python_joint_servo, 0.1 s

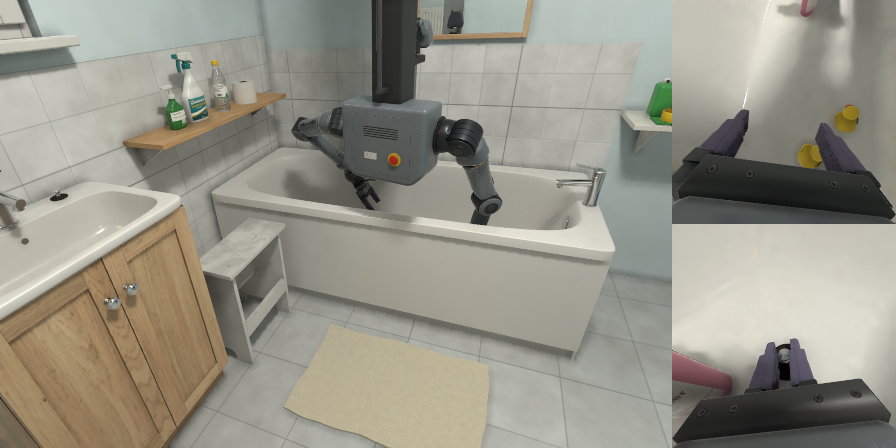R joints 34 15 -131 39 7 -58 -28, 432 -329 154, 70 -44 -56, -53 -85 0, 19. L joints 55 69 -104 100 -21 5 -147, 380 291 370, 19 -52 -83, -97 -22 -9, 94. Torso joints 142. Base. Camera -1205 -614 1309, 70 52 -50, 57 -82 -5
right.servo_j([0.591, 0.265, -2.292, 0.685, 0.126, -1.016, -0.496])
right.gripper.move(0.019)
left.servo_j([0.958, 1.205, -1.821, 1.751, -0.366, 0.096, -2.561])
left.gripper.move(0.094)
torso.move(0.142)
base.move(0.000, 0.000, 0.000)

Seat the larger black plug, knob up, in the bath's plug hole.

right.servo_j([0.598, 0.271, -2.299, 0.696, 0.130, -1.007, -0.498])
right.gripper.move(0.045)
left.servo_j([0.960, 1.208, -1.821, 1.754, -0.369, 0.096, -2.561])
